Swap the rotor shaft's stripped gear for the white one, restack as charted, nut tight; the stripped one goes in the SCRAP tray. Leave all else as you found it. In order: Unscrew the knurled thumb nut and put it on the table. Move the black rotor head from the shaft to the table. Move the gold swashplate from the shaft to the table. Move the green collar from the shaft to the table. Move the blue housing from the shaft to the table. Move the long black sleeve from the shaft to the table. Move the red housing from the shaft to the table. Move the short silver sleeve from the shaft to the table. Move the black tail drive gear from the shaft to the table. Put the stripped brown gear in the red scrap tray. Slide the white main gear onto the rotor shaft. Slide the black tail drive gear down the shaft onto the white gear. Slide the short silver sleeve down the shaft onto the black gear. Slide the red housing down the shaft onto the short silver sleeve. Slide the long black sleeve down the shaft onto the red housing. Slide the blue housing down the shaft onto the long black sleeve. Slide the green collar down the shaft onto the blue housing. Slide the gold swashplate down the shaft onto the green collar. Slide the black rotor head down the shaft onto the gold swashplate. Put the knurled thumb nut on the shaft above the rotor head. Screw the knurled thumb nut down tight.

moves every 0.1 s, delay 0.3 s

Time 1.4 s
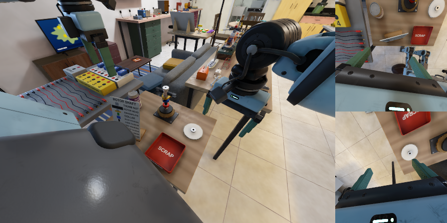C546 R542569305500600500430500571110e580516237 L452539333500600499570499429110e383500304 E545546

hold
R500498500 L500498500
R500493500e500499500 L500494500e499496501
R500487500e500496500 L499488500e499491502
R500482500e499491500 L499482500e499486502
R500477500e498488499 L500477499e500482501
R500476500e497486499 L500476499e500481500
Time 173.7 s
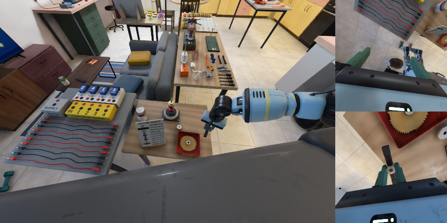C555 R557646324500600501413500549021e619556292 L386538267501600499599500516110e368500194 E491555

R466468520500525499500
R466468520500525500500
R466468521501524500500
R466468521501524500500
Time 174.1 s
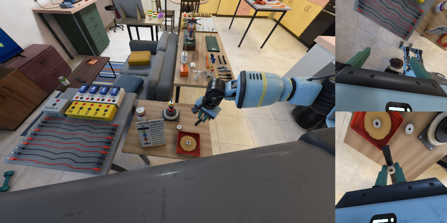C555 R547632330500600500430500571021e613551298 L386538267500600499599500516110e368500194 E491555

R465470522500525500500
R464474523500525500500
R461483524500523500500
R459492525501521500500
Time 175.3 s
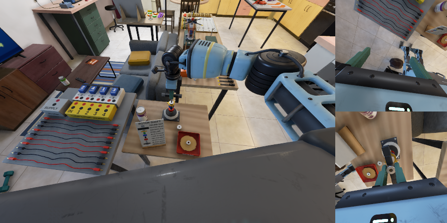C555 R505613355500600500511500599021e570546314 L386538267500600499599500516110e369500194 E491555

R499504500
R499507499
R500508499
R499506500
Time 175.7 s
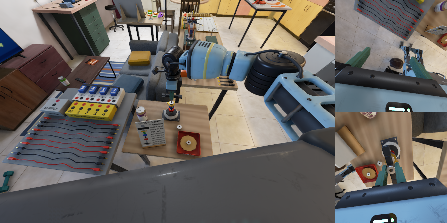C555 R505614355500600500511500599021e570547314 L386538267501600499599500516110e369500194 E491555

R500503500
R499501500
hold
hold
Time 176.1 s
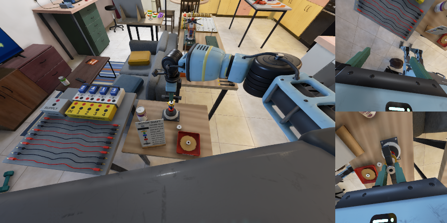C555 R505616355501600500511500599021e570548314 L386538267501600499599500516110e368500194 E491555

R500505500
R500511500
R500513500
R499512500
R499509500
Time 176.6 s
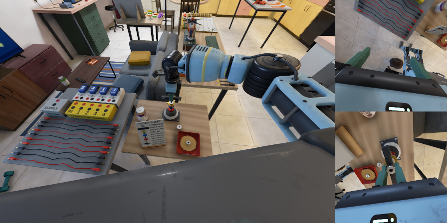C555 R505618355501600500511500599021e569549314 L386538267501600499599500516110e368500194 E491555

R499507500
R499504500
hold
hold
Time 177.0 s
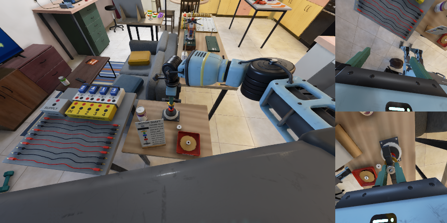C555 R505623355501600500511500599021e569551314 L386538267500600499599500516110e368500194 E491555

R499502500500500500521
hold
hold
hold
R500496500
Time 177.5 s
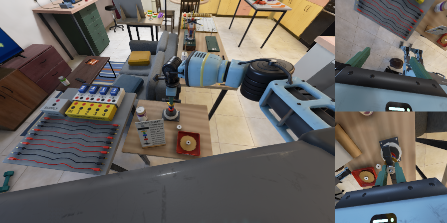C555 R505623355500600500511500599027e569552314 L386538267500600499599500516110e368500194 E491555

R500491500
R500484500
R500477500
R503473495500495500500
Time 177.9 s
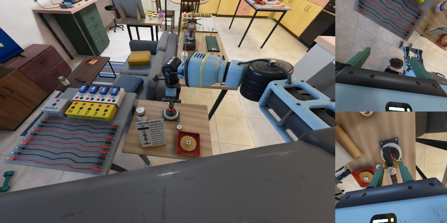C555 R505623355501600500511500599042e569552314 L386538267501600499599500516110e368500194 E491555

R507474486499487500500
R513482477499477500500
R518493468500468501500
R519504466500464501500
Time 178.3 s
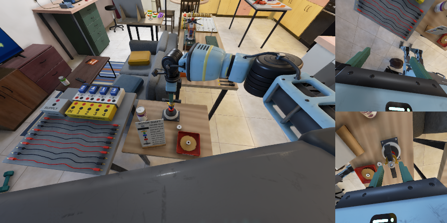C555 R505614354500600500508500600042e571547314 L386538267501600499599500516110e369500194 E491555

R517511469499463500500
R513521476499462500503
R509533484499462500500e508511497
R506542490500462500500
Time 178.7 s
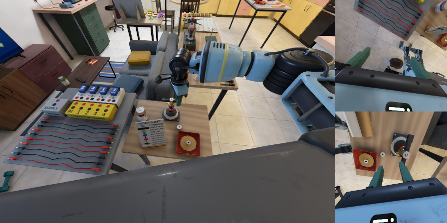C555 R511610344500600501472499596042e584545312 L386538267501600499599499516110e368500194 E491555

R503545494500462500500
R503547495500462500504
R502547495500463500500
R502544496500468500500
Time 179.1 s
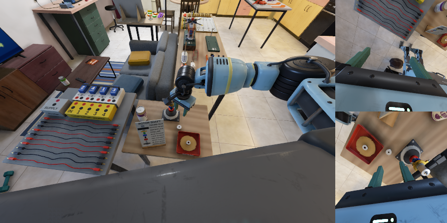C555 R516623334500600500420500560045e588549311 L386538267501600499599500516110e368500194 E491555

R502540497500477500500
R501532498500487500500
R500523499500495500500
R500513500
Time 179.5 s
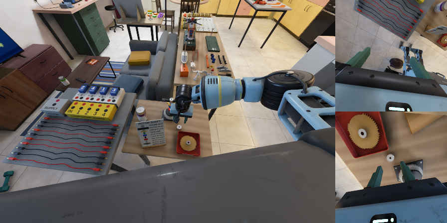C555 R517644332500600500401500510049e586559310 L386538267501600499599500516110e368500194 E491555

hold
hold
hold
hold
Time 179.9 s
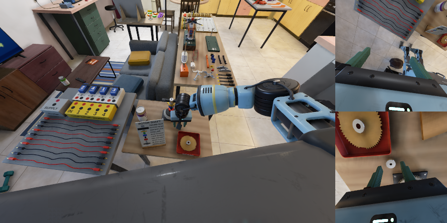C555 R518654331500600500400500498049e583565309 L386538267501600499599500516110e368500194 E491555

hold
R501508501
R501516502
R501518501
R501513501
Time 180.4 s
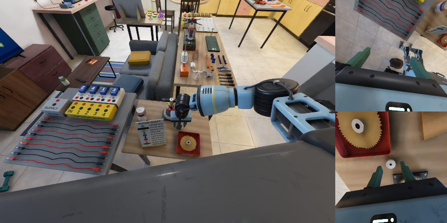C555 R517654332500600500400500499049e583565309 L386538267501600499599500516110e368500194 E491555

R501508500
hold
hold
R500500500500500500465
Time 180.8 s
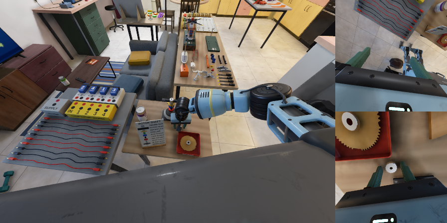C555 R518661332500600500400500499049e582568308 L386538267501600499599500516110e368500194 E491555

hold
R500500500
hold
hold
hold
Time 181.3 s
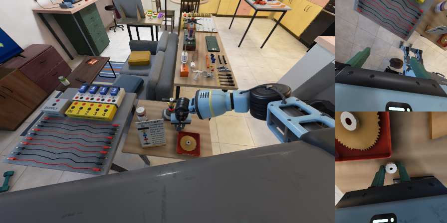C555 R518661332500600500400500498027e582569308 L386538267501600499599500516110e368500194 E491555

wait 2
R500490500
R499479500e505485504
R499465502
R498456503500498500500
R495450509500489500500
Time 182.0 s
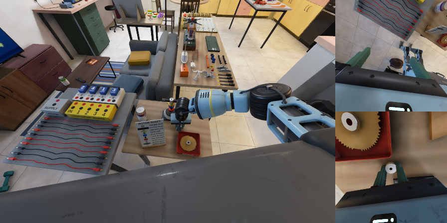C555 R518661332500600500400500498026e582568308 L386538267501600499599500516110e368500194 E491555

R492450514499479500500
R490449517499474500500
R489450519500473500500
R488451522500472500500
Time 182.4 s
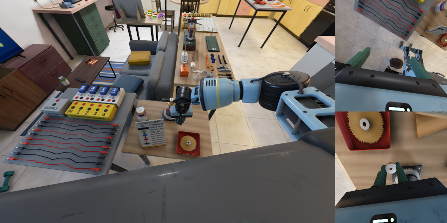C555 R517642334500600501400500492026e585557310 L386538267501600499599500516110e368500194 E491555

R486455524500472500500
R483470529500472500500
R482487533500474500500
R487502525500483500500
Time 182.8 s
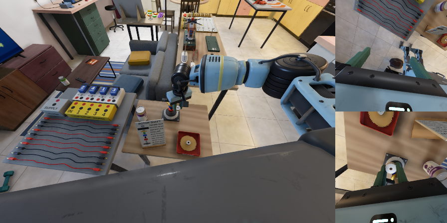C555 R512620342500600500412500453026e582546313 L386538267501600499599500516110e368500194 E491555

R493510513501492500500
R498509504
hold
R500500500500500500500
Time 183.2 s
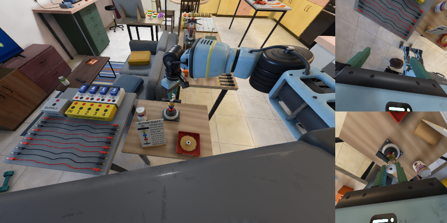C555 R506612354500600499433500426026e571544314 L386538267500600499599500516110e369500194 E491555

hold
R500501500
R500503499
R500506499
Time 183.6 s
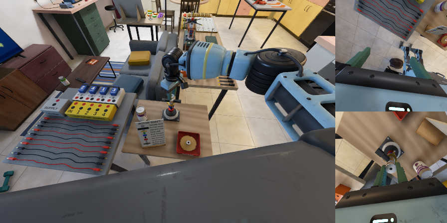C555 R505615355500600500435500424026e570545315 L386538267500600499599500516110e368500194 E491555

R500507499
R500506500
R500504500
hold
